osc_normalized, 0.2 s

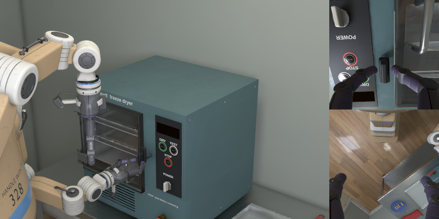R 284 22 1446, 0 0 -100, 0 100 0, 126, tips 0 -74 146, 0 74 147. L 414 516 1129, 71 71 1, -71 71 0, 23, tips 0 20 146, 0 -19 147. Camera 353 -1241 2062, 8 92 -38, 100 -9 -1

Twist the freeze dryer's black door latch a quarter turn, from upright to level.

[0.000, 0.000, 0.000, 0.000, 0.000, 0.000, -1.00, 0.000, 0.000, 0.000, 0.000, 0.000, 0.000, 0.025, 0.023, 0.000, 0.000, 0.000, 0.000, 0.75, 0.000, -0.012, 0.000, 0.000, 0.017, 0.000]
